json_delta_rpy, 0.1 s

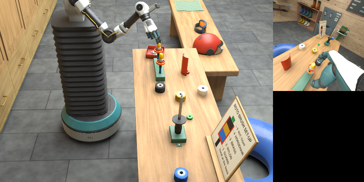R 533 -445 1162, 31 3 -95, 21 -98 4, 71, tips 15 4 124, 24 90 126, 7 90 125, -10 40 66, -22 39 60. Base. Camera 308 -2299 2152, 4 79 -61, 100 -5 0

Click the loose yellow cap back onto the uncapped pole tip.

{"arm": {"position": {"x": -9.2, "y": 16.2, "z": 2.4}, "rotation": {"roll": 0.4, "pitch": -3.7, "yaw": -0.5}}}
